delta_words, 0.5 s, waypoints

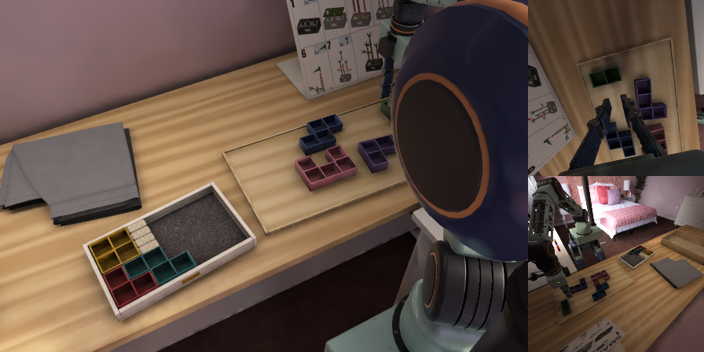R 294 761 918, 0 100 0, 41 0 -91, 24. Camera 876, -1 76 65, 100 2 0

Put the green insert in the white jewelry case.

R right 40 down 24 away 34 tipaway 0
